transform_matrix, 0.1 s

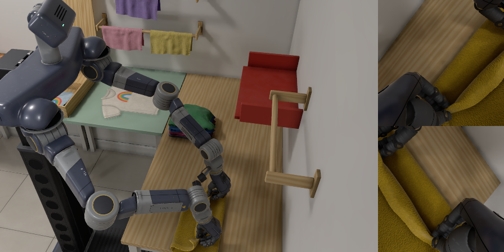R 579 -221 843, -39 -11 -91, 88 24 -41, 0, tips 15 37 125, 20 50 125, 5 50 125, -13 47 122, -27 49 109. L 594 -28 844, -39 12 -91, -87 26 41, 0, tips 17 -38 125, 23 -53 126, 5 -52 125, -13 -47 122, -27 -48 109. Base. Camera 661 -944 1982, -13 75 -64, 99 17 0
right matrix: -0.263 0.881 -0.393 0.579 0.965 0.240 -0.107 -0.221 0.000 -0.407 -0.913 0.843; gripper: 0.000; thumb: 0.015 0.037 0.125; index: 0.020 0.050 0.125; middle: 0.005 0.050 0.125; ring: -0.013 0.047 0.122; little: -0.027 0.049 0.109
left matrix: -0.287 -0.874 -0.392 0.594 -0.958 0.262 0.117 -0.028 0.001 0.409 -0.913 0.844; gripper: 0.000; thumb: 0.017 -0.038 0.125; index: 0.023 -0.053 0.126; middle: 0.005 -0.052 0.125; ring: -0.013 -0.047 0.122; little: -0.027 -0.048 0.109
base: 0.000 0.000 0.000

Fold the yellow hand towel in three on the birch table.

right matrix: -0.263 0.881 -0.393 0.579 0.965 0.240 -0.108 -0.221 0.000 -0.407 -0.913 0.843; thumb: 0.018 0.059 0.115; index: 0.020 0.043 0.122; middle: 0.004 0.051 0.123; ring: -0.013 0.054 0.122; little: -0.029 0.057 0.111
left matrix: -0.287 -0.875 -0.389 0.594 -0.958 0.262 0.118 -0.028 -0.002 0.406 -0.914 0.843; thumb: 0.018 -0.059 0.114; index: 0.020 -0.044 0.121; middle: 0.004 -0.052 0.123; ring: -0.013 -0.055 0.123; little: -0.029 -0.056 0.111
